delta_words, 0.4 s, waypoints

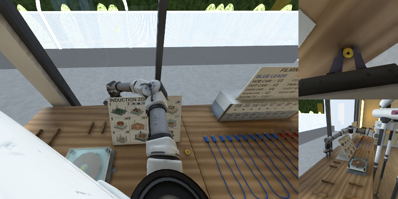R -245 615 549, 0 100 0, -89 0 46, 27. Base. Camera 632, 0 68 73, 100 0 0

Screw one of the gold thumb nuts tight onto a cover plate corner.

R left 4 up 16 near 5 ccw 1 close 27
